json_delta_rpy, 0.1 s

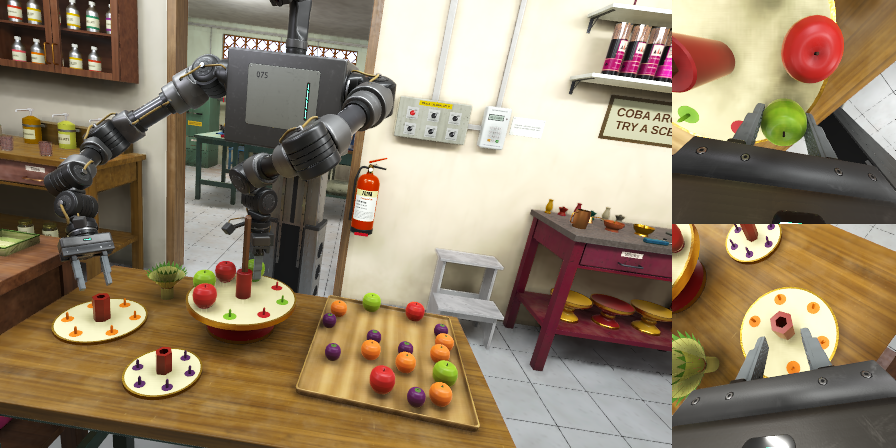R 501 -298 90, 32 56 -77, 86 -50 0, 46. L 282 23 113, 0 0 -100, -78 -62 0, 53. Base. Camera 1208 440 578, -94 -20 -29, -25 96 13

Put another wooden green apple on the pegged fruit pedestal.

{"left": {"position": {"x": 0.1, "y": -0.1, "z": -0.8}, "grip": 0.39}}
